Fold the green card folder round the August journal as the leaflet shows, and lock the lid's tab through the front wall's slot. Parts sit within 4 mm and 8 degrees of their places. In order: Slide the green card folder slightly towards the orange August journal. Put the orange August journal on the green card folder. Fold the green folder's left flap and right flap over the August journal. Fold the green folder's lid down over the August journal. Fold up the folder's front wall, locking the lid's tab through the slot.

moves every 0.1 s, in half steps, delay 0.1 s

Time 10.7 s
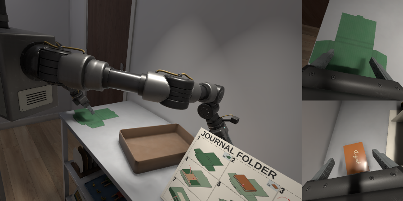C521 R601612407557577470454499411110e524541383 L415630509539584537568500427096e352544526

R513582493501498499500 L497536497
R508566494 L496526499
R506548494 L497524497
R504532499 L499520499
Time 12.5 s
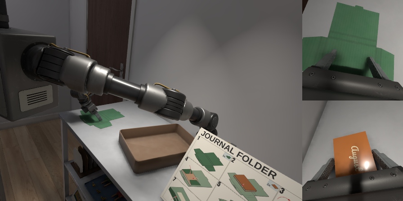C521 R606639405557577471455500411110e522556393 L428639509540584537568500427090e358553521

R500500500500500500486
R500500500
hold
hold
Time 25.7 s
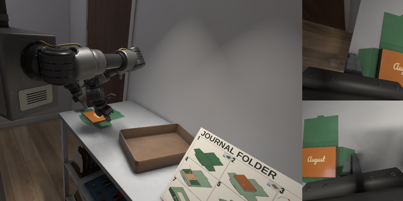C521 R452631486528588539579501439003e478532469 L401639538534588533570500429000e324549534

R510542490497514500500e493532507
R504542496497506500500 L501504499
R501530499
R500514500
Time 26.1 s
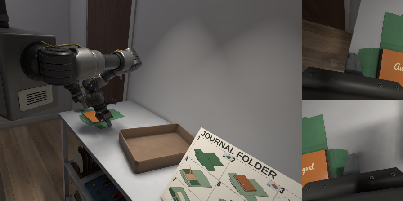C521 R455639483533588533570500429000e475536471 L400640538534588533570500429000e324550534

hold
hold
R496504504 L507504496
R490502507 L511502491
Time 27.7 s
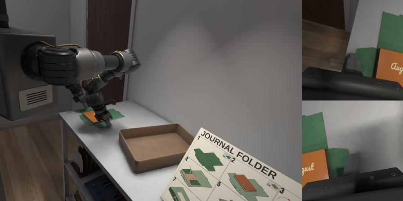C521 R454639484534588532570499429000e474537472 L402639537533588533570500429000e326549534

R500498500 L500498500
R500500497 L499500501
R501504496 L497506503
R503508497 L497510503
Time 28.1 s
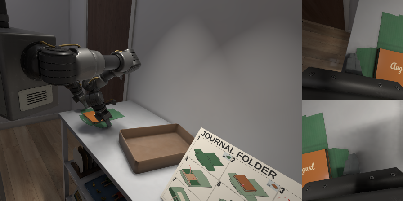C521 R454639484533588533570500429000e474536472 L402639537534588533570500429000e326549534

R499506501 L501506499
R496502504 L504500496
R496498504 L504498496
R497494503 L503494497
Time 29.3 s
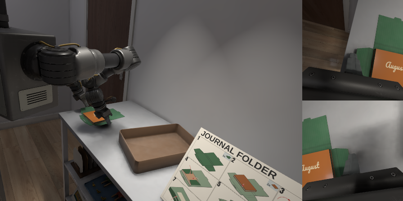C521 R453635485533588533570500429000e474533472 L403634536533588533570500429000e327546534

R490478510e482470507 L510480490
R489480512e473466510 L511480488
R488480513e475466509 L512480487
R488482513e476472508 L514482486
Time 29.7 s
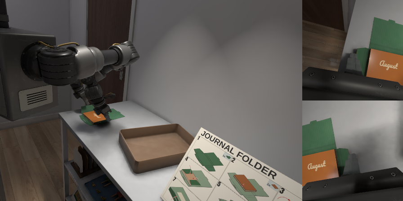C521 R451630487534588533570500429000e470527474 L404630534533588533570500429000e329544534

R486484514 L515484484
R486488514 L515486484
R490492510
hold
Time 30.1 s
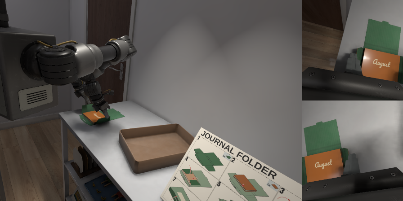C521 R448627490533588533570500429000e467522475 L407627531534588533570500429000e333541533

hold
hold
L501500499
R497500503500498500500 L504500496
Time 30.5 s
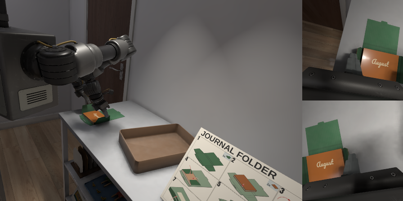C521 R448626490533588533570500429000e466522475 L408626531534588533570500429000e333541533

R489500506501490499500 L510498490
R480500512501484499500 L515496484
R478500512501480499500 L517494480
R478500517501476499500 L519496477
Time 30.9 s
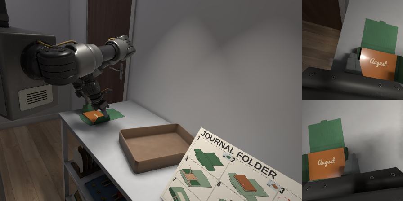C521 R446626491532588535574500433000e465522475 L409626529534588533570500429000e336541533

R475504526503468500500 L528502474
R474510536503462500500 L532510473
R479518536503460500500 L528520477
R485522533504458499500e559548476 L521526481
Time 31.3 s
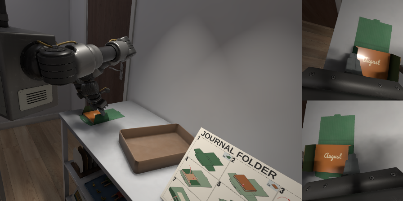C521 R440627497524587543587500451000e467524475 L415626524534588533570500429000e342542530

R491522527504460499500e569552466 L514528488
R495524520503460500500e571542460 L510526490e515514493
R496522516503458500500 L506524494
R496520510503458500500 L503522497
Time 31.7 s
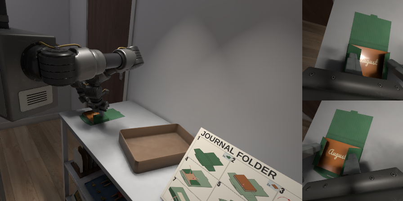C521 R438632503512586550598500478000e479533469 L418632521534588533570500429000e347546528

R494516506504458501500e571540443 L501518499
R496512504504458501500e571544438 L500510500
R497508503504458501500e560536441 L500504500
R496506501504458501500 L499500501500500500513
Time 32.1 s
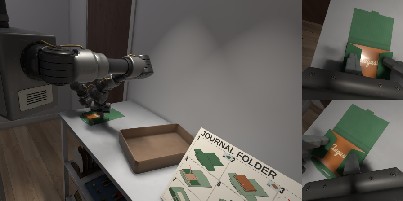C521 R437635504496585553600500508000e493540458 L419635521534588533570500429000e348548528

R496504501503458503500 L497498506
R496506501501458501500 L497498506500500500531
R496506501501460501500 L500500497
R494506500503460503500 L504500484500500500524
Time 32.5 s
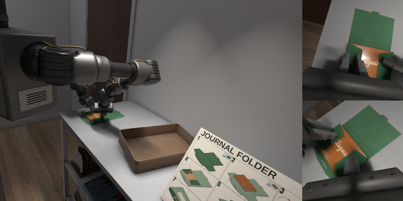C521 R436635505480583551593500537000e501543449 L418635521534588533570500429025e347548528

R493506499503458503500 L507500473
R494506497501464501500 L509500467500500500521
R496506499500478500500 L508502466
L506502465500500500521
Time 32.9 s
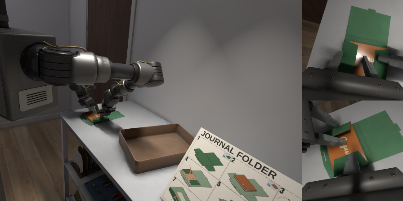C521 R435635505465582546579500561000e505543445 L419635516534588533570500429063e350548527

R499506499 L508502463
L508502466497500500508
L506502467
L507502470
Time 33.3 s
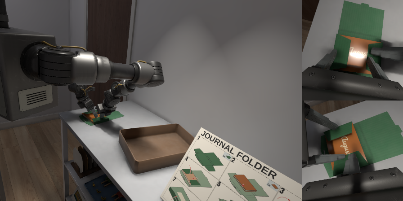C521 R435635505464582545577499564000e505543445 L421635509534588533570500429088e355549524

L505504480
L504506487
L501510496
R500502500 L500510500
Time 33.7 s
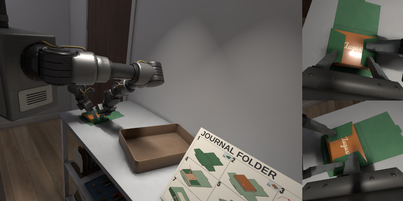C521 R435635505464582545577499564000e505543445 L422635505534588533570500429088e358550522

R500492500 L500510500500500500500
R506482508499498501500e501478501
R530474535499492501500e501468501
R555478561500486500500e497468506
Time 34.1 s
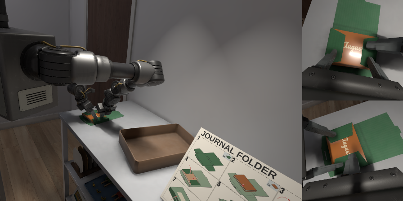C521 R436634505463582544577500564000e505541445 L422636504534588534570500429088e359550522

R569488575500488500500
R571498576500492500500
R568504577
R569510578
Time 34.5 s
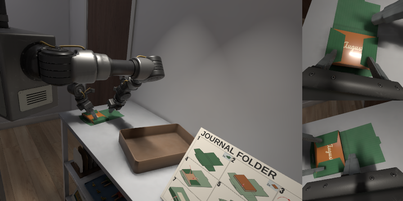C521 R448631519460582541571500570000e504537447 L422636504534588534570500429088e359550522

R569512578
R562518568
R543530547
R523538525
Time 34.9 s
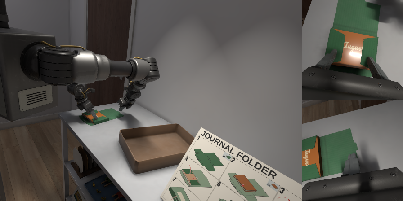C521 R462633535459582541571500571000e498541453 L422636504534588534570500429088e359550522

R510536510
R504526504
R501514501
hold
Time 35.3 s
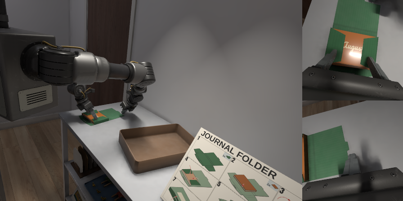C521 R465639538459582541571500571000e495547456 L422636504534588534570500429088e359550522

hold
R489506503500496500500
R482504505500492500500
R479504505
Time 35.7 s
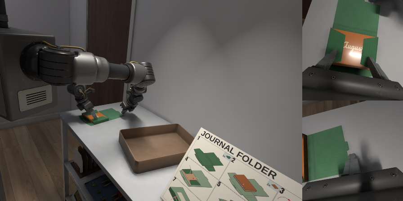C521 R465639538459582541570499571000e495547456 L422636504534588534570500429088e359550522

R487504504
R492502503499498501500
R493502502
R493498502
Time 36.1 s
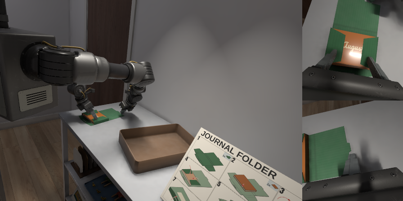C521 R463639538459582539568499573000e494547457 L422636504534588534570500429088e359550522

hold
R494496500
R494494500
R494492500
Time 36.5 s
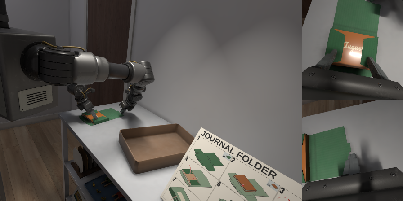C521 R463639538459582539568499573000e494546457 L422636504534588534571500429088e359550521

R494494500
R496496501
hold
R497500503
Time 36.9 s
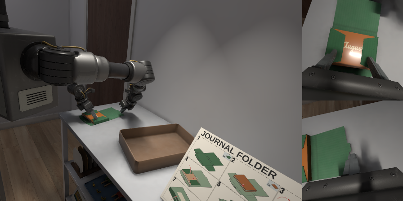C521 R463638538459582539568500573000e494545457 L422636504534588534571500429088e359550521

R499502504
R500508506
R503514503
R501512499
